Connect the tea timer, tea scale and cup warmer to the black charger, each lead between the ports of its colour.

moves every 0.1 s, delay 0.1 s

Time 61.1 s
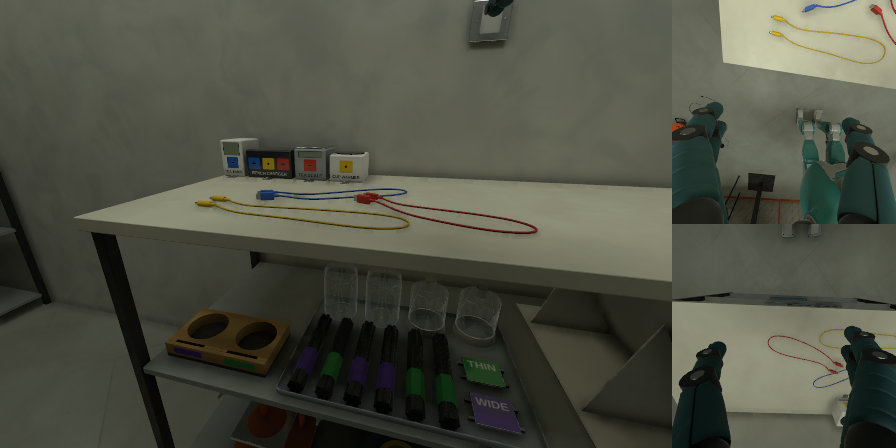C520 R554475323500600500401500516126t500425646i512574647m488574647e607430272 L440458347500600500599500485126t500575645i512426647m488426647e398422289 E509520

hold
B501501500
B502503501
B505506502
B507510503
B509513504
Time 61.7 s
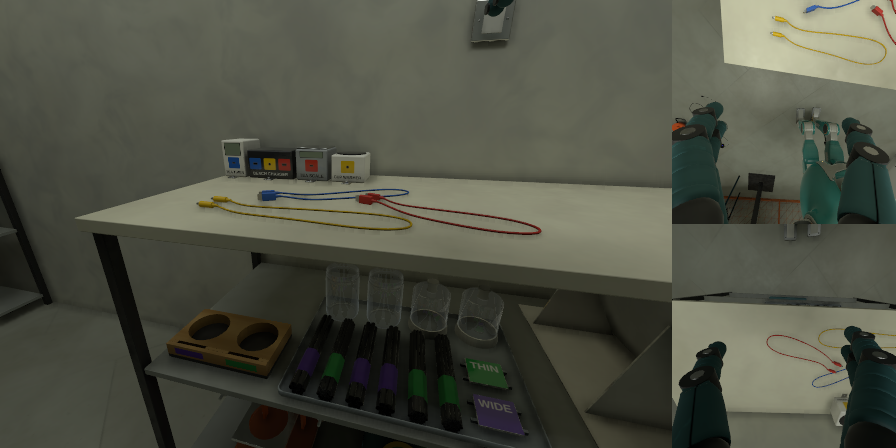C520 R554475323500600500401500516126t500425646i512574647m488574647e607430272 L440458347500600500599500485126t500575645i512426647m488426647e398422289 E509520

B512516505
B514519506
B516521507
B518524508
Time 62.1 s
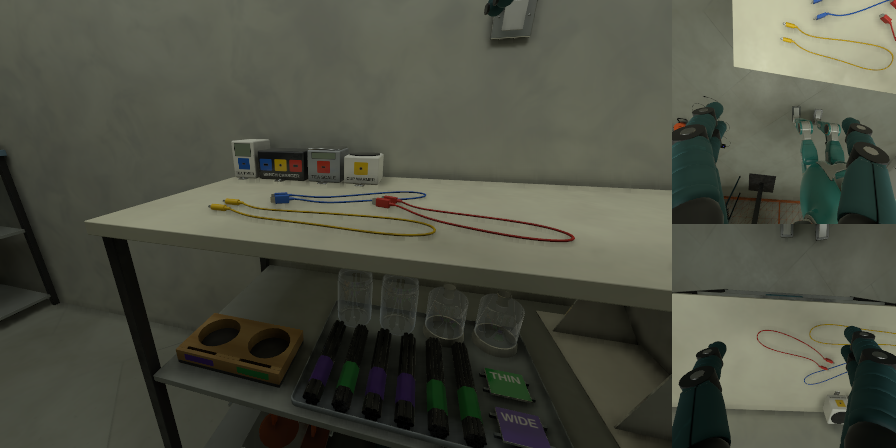C520 R554475323500600500401500516126t500425646i512574647m488574647e607430272 L440458347500600500599500485126t500575645i512426647m488426647e398422289 E509520

B520526509
B521529510
B522531510
B524533510
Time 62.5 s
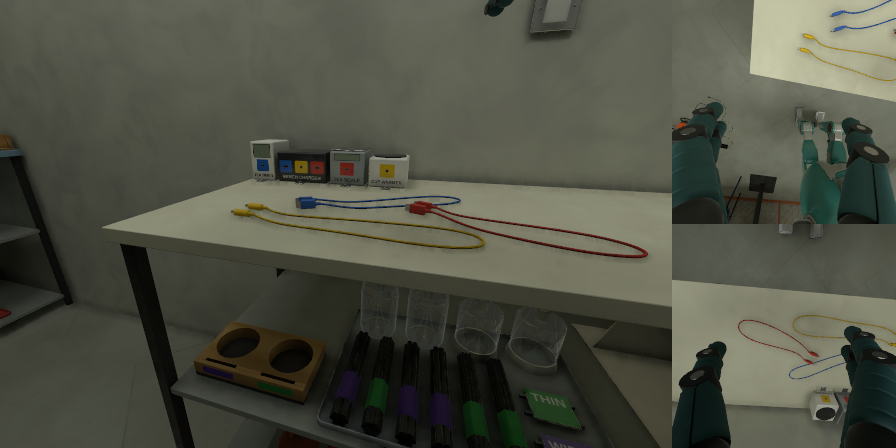C520 R554475323500600500401500516126t500425646i512574647m488574647e607430272 L440458347500600500599500485126t500575645i512426647m488426647e398422289 E509520

B526534511
B527536512
B527537512
B528538512
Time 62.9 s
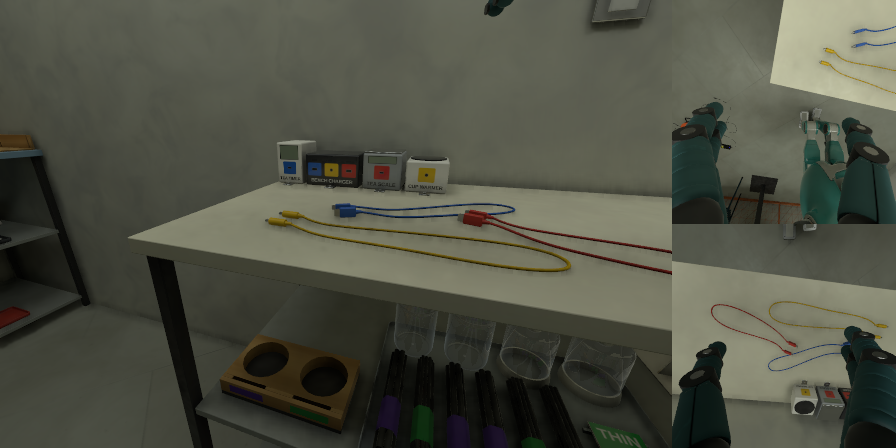C520 R554475323500600500401500516126t500425646i512574647m488574647e607430272 L440458347500600500599500485126t500575645i512426647m488426647e398422289 E509520

B528539513
B529539513
B529539513
B529539513
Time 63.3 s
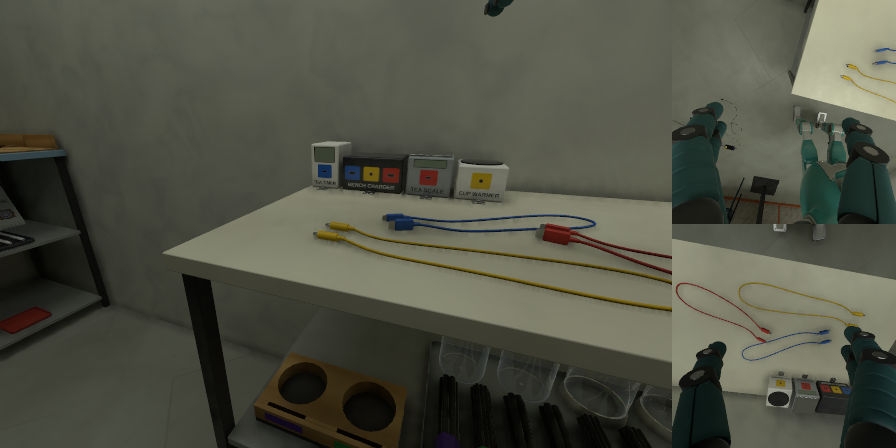C520 R554475323500600500401500516126t500425646i512574647m488574647e607430272 L440458347500600500599500485126t500575645i512426647m488426647e398422289 E509520

B529540513
B528539512
B528538512
B527536512
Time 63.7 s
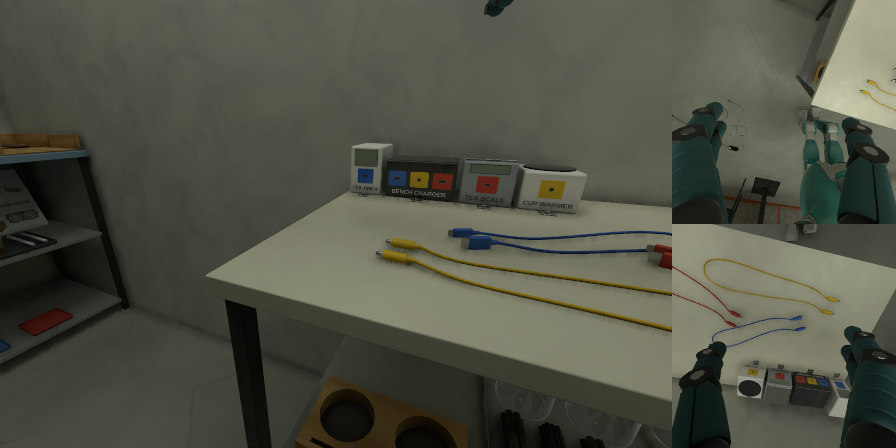C520 R554475323500600500401500516126t500425646i512574647m488574647e607430272 L440458347500600500599500485126t500575645i512426647m488426647e398422289 E509520

B526535512
B525534511
B523532510
B522530509
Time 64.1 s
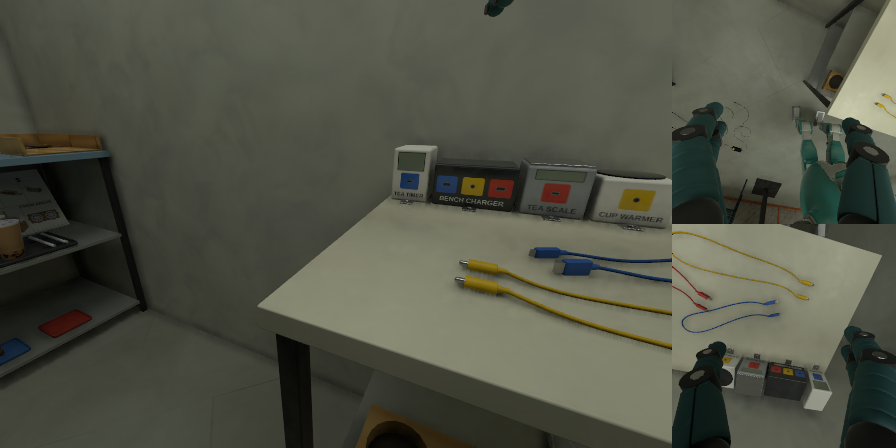C520 R554475323500600500401500516126t500425646i512574647m488574647e607430272 L440458347500600500599500485126t500575645i512426647m488426647e398422289 E509520

B520527509
B519525508
B517522508
B515520507
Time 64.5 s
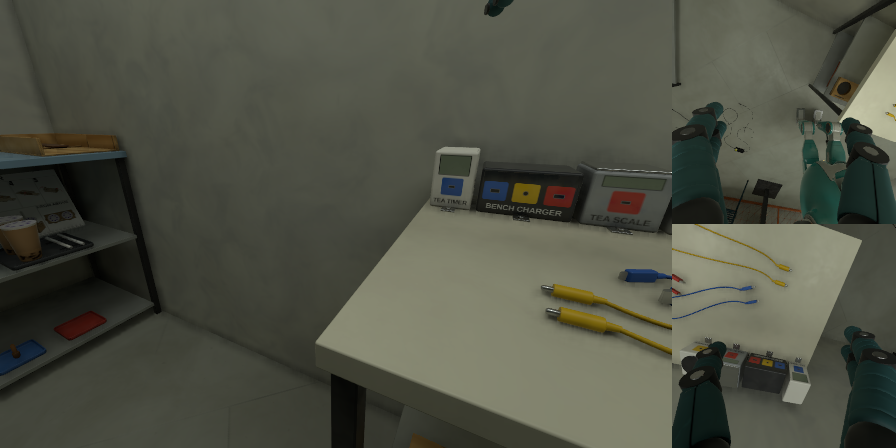C520 R554475323500600500401500516126t500425646i512574647m488574647e607430272 L440458347500600500599500485126t500575645i512426647m488426647e398422289 E509520

B513517506
B510514504
B508511503
B506508502
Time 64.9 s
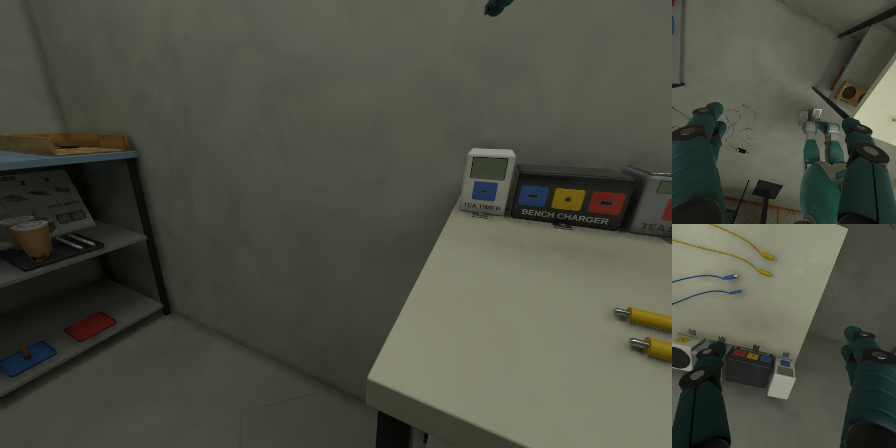C520 R554475323500600500401500516126t500425646i512574647m488574647e607430271 L440458347501600500599499485126t500575645i512426647m488426647e398422289 E509520

B504505502
hold
hold
hold
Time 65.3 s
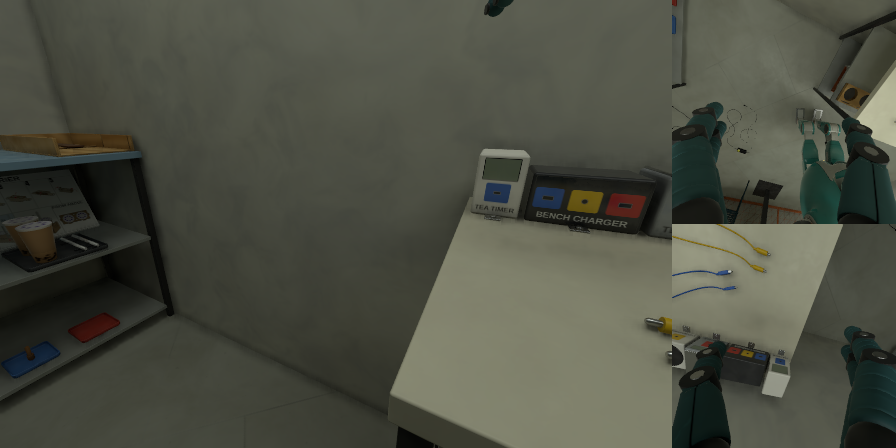C520 R554475323500600500401500516126t500425646i512574647m488574647e607430271 L440458347500600500599500485126t500575645i512426647m488426647e398422289 E509520

hold
hold
E497500
E480500
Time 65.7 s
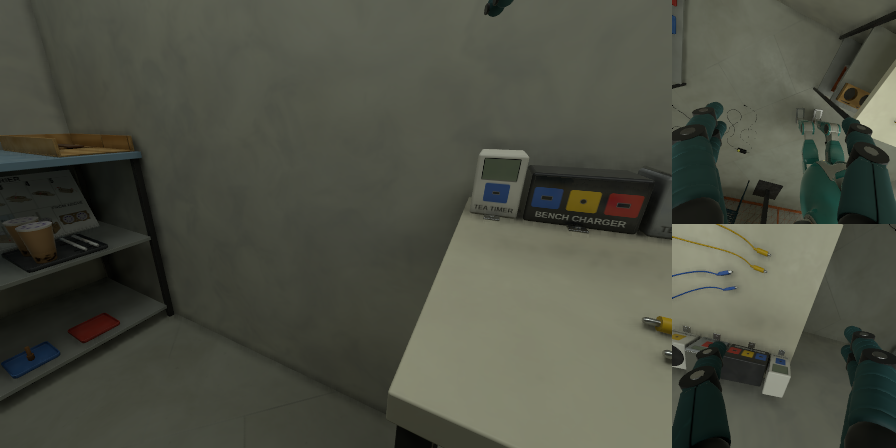C520 R554475323500600500401500516126t500425646i512574647m488574647e607430272 L440458347500600500599500485126t500575645i512426647m488426647e398422289 E509520

E450500
E416500
E390500
E378500
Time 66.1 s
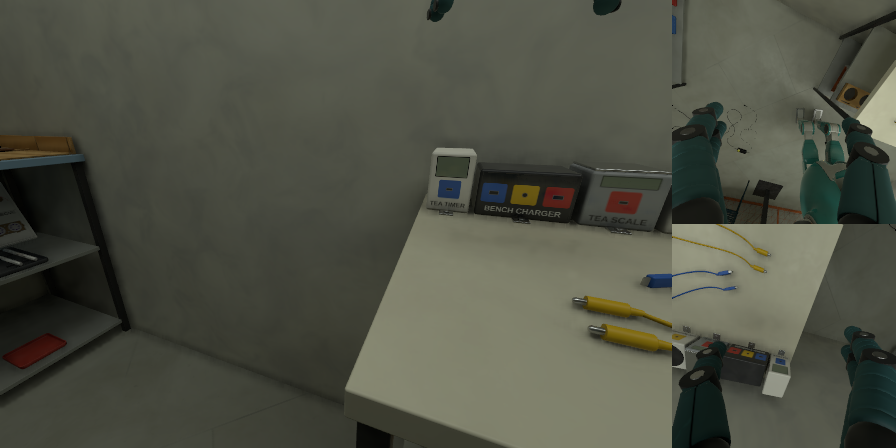C520 R537475331500600500400500499126t500425646i512574647m488574647e598430289 L420458335500600500600500502126t500575645i512426647m488426647e389422270 E499520

E385500
E408500
E443500
hold
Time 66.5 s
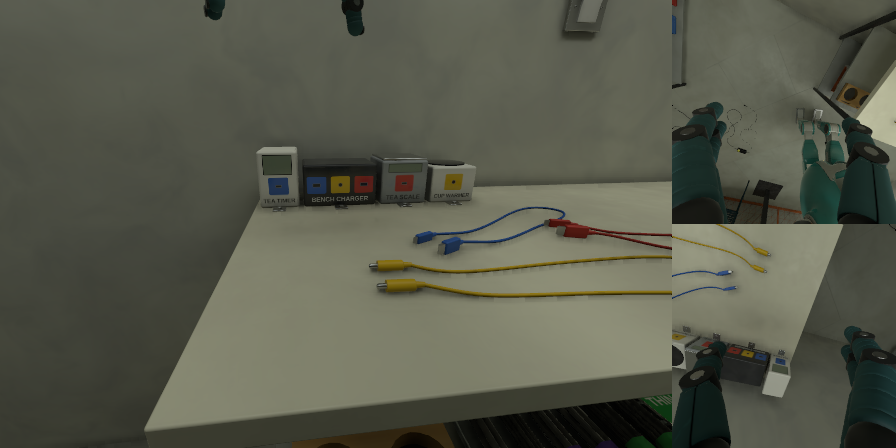C520 R483475336500600500413500451126t500425646i512574647m488574647e557430328 L379458284500600500587500549126t500575645i512426647m488426647e382422213 E471520

hold
hold
hold
hold
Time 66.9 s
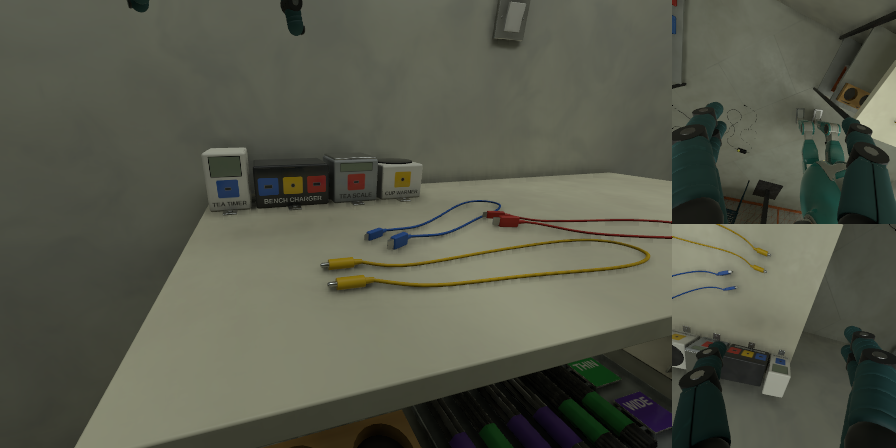C520 R473475334500600500418500443126t500425646i512574647m488574647e547430333 L374458272500600500582500557126t500575645i512426647m488426647e384422202 E466520

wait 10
R503503500500496500500t500504500i500496500m500496500
R506506500500491500500t500505500i500495500m500495500
R509509500499488501500
R511511500499486501500t500504500i500496500m500496500
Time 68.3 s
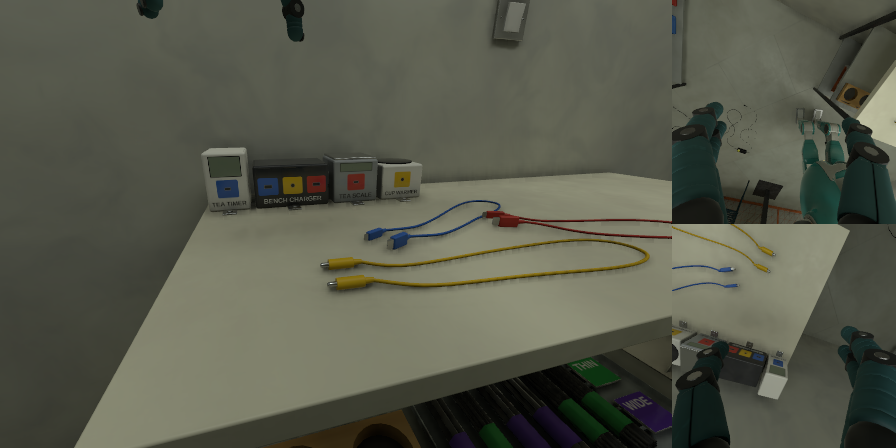C520 R475477334500600500423500436123t500429646i512569647m488569647e548431334 L374458272500600500582500557126t500575645i512426647m488426647e384422202 E466520

R513513500499484500500t500504500i500496500m500496500
R512512500499484500500i500496500m500496500
R512512500499485501500t500503500i500496500m500496500
R512512500500485501500t500503500i500496500m500496500
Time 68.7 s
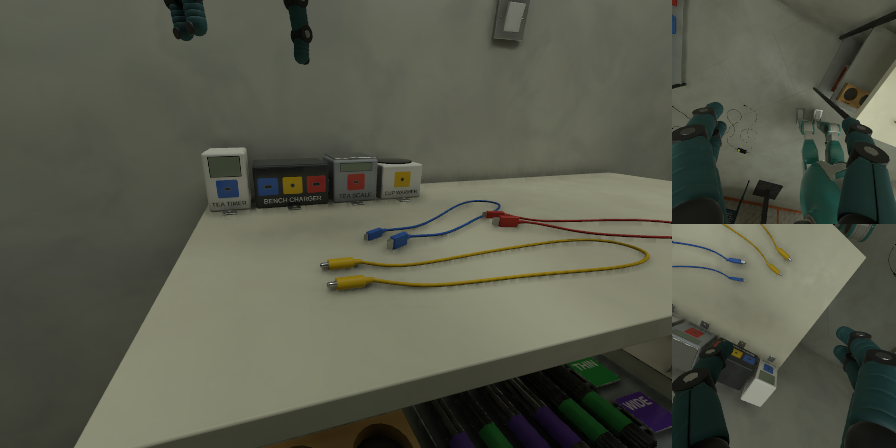C520 R480482334499600498440498420114t500434646i512565647m488565647e554435335 L374458272500600500582500557126t500575645i512426647m488426647e384422202 E466520

R512512500500484500500i500496500m500496500
R511511500499484500500t500503500i500496500m500496500e512504500
R512512500499484500500t500503500i500496500m500496500e512505500
R512512500499484500500t500503500i500496500m500496500e513506500
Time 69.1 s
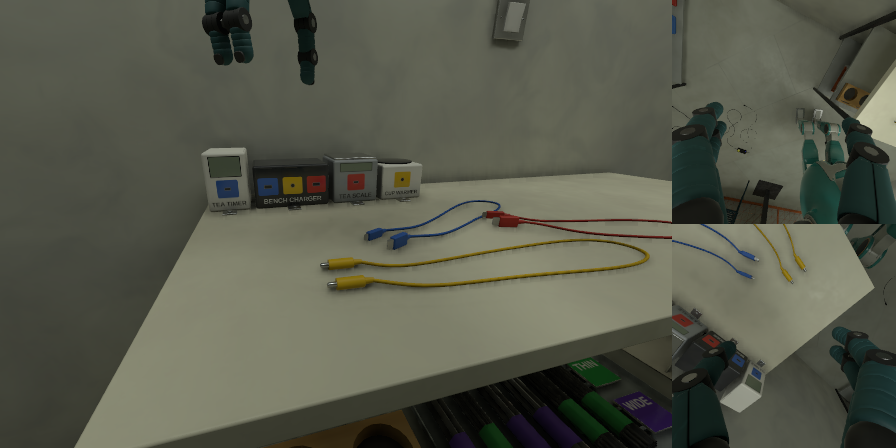C520 R485487334499600497460497408106t500437646i512560647m488560647e560438335 L374458272500600500582500557126t500575645i512426647m488426647e384422201 E466520

R512512500499485500500t500503500i500496500m500496500e512506500
R511511500499485500500t500503500i500496500m500496500e510506500
R511511500499484500500t500503500i500496500m500496500e511507500
R512512500499484500500t500503500i500496500m500496500e510505499
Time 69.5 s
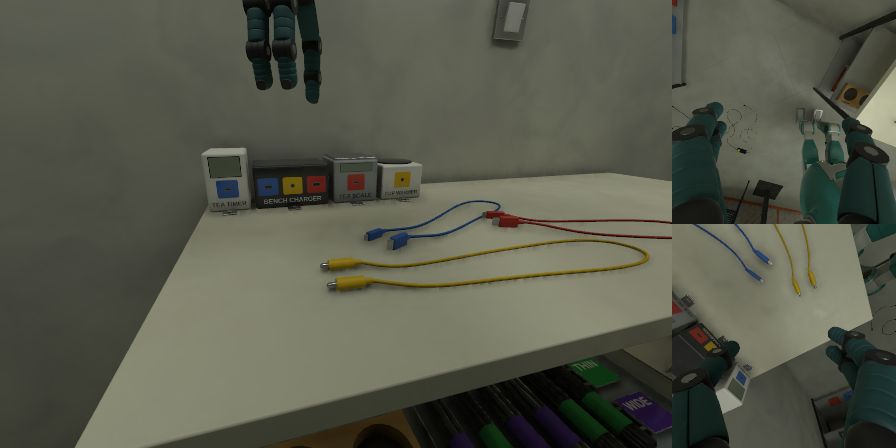C520 R490493334499600496483496401098t500441646i512555647m488555647e565440335 L374458272500600500582500557126t500575645i512426647m488426647e384422201 E466520

R512512500499484500500t500503500i500496500m500496500
R512512499499484500500t500504500i500496500m500496500
R512512500499485500500i500496500m500496500
R511512500499485500500t500504500i500496500m500496500
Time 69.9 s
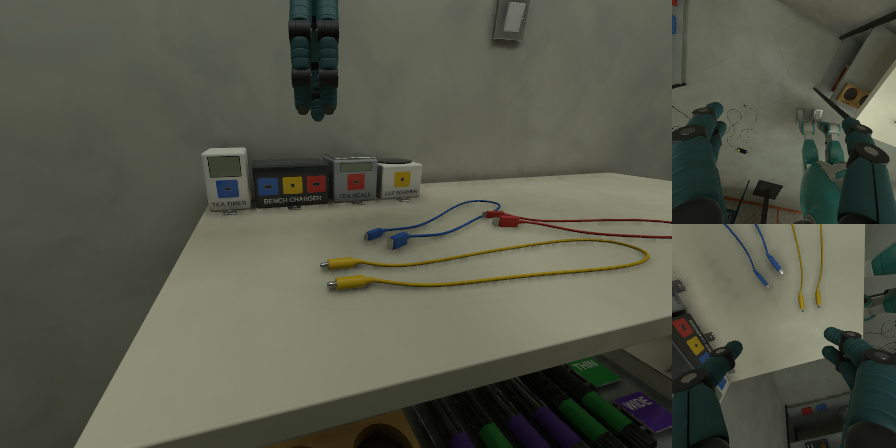C520 R495498334500600495508495400090t500445646i512551647m488551647e569443335 L374458272500600500582500557126t500575645i512426647m488426647e384422201 E466520

R511512500499484500500t500504500i500496500m500496500
R512512500499484500500i500496500m500496500
R512512500499485500500t500504500i500496500m500496500
R512512500499485499500t500504499i500495498m500495498
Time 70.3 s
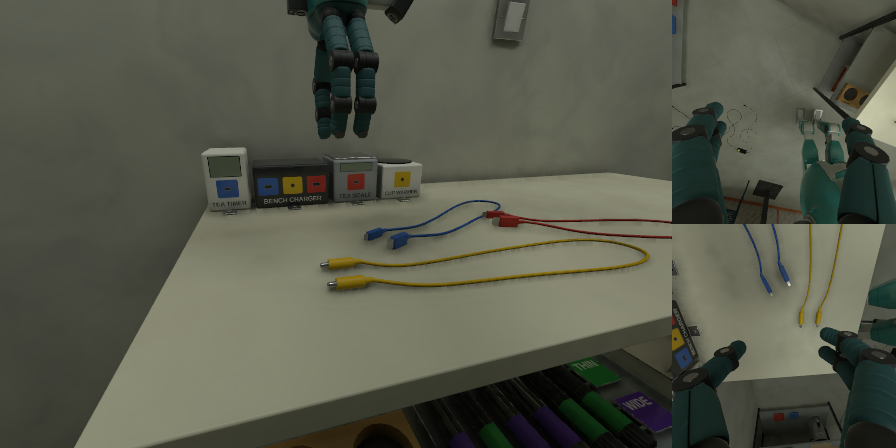C520 R500503334502600493531493405081t500449646i512547647m488547647e574445334 L374458272500600500582500557126t500575645i512426647m488426647e384422202 E466520

R512514500499485499500i500495497m500495497
R513516500499486500500t500504499i500495494m500495494
R513519500500488500500t500503499i500496493m500496493
R513522499500489500500t500504498i500496493m500496493
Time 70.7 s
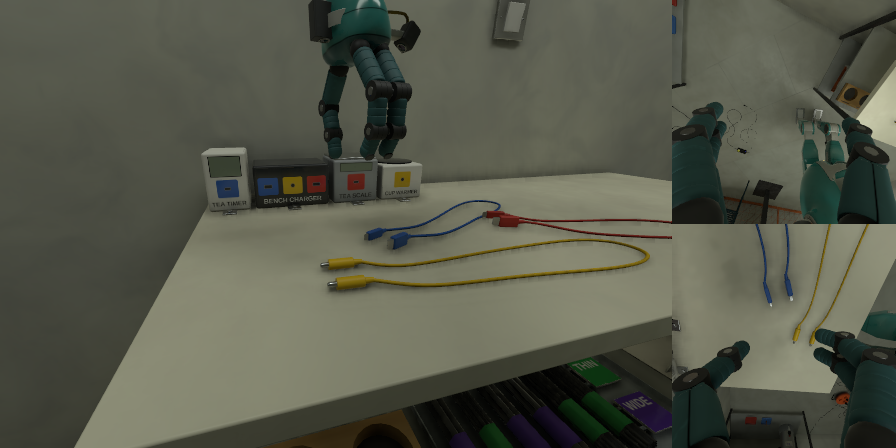C520 R506510334504600493551492414070t500453645i512540643m488540643e578448334 L374458272500600500582500557126t500575645i512426647m488426647e384422201 E466520

R514525499500491499500t500505495i500496493m500496493
R513526500500494499500t500506493i500495493m500495493e509502497
R512527500500497500500t500505493i500495493m500495493e508503497
R512526500t500504494i500495496m500495496
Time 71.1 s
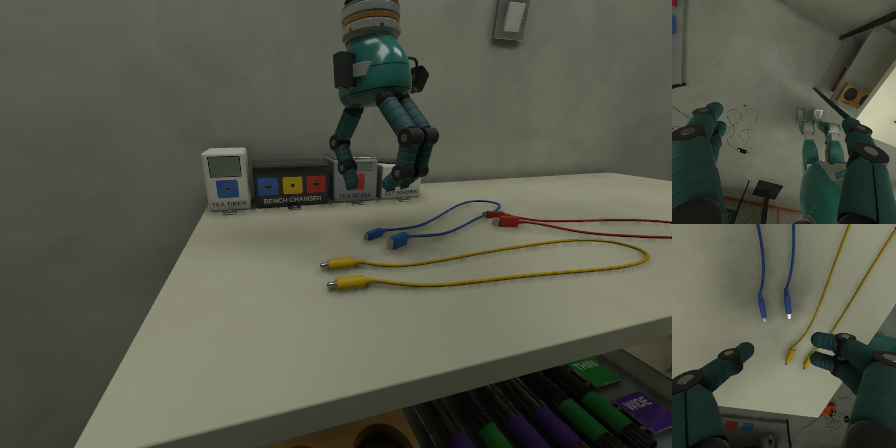C520 R512521334506600493560491421057t500460639i512534634m488534634e582450332 L374458272500600500582500557126t500575645i512426647m488426647e384422201 E466520

R510522500t500504495i500496498m500496498
R507516500t500503495i500496499m500496499
R503508500500499500500t500504495i500495500m500495500
Rt500504496i500495500m500495500
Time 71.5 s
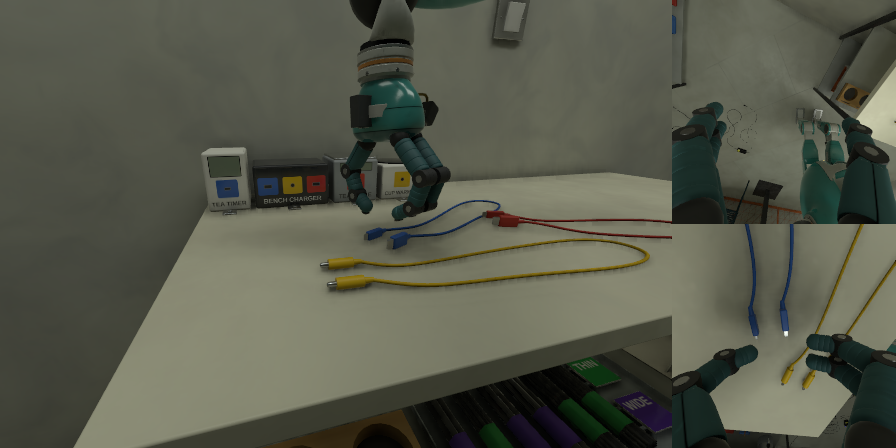C520 R515529334505600493561491421047t500465632i512529631m488529631e584452332 L374458272500600500582500557126t500575645i512426647m488426647e384422201 E466520

R500500500500500500500t500504498i500495500m500495500
Rt500504499i500495500m500495500
Rt500503500i500495500m500495500
Rt500507500i500495500m500495500
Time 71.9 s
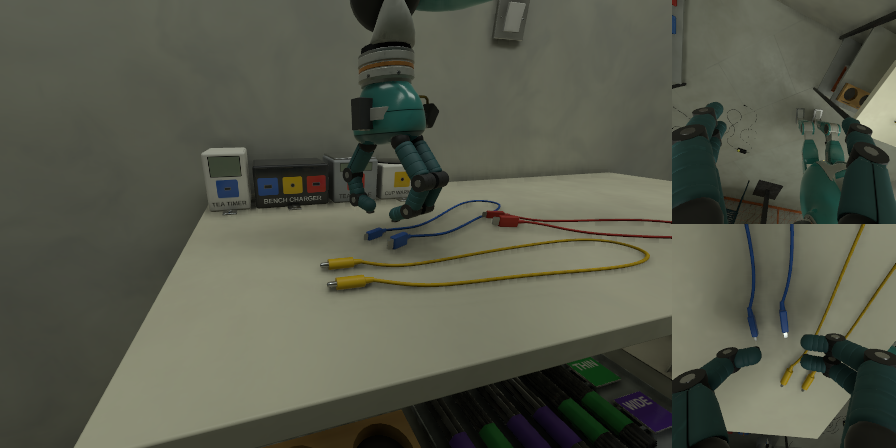C520 R515529334505600493561491421037t500469629i512523631m488523631e585452332 L374458272500600500582500557126t500575645i512426647m488426647e384422202 E466520

Ri500495500m500495500
Rt500505500i500495500m500495500
Rt500504500i500495500m500495500
Rt500504500i500495500m500495500
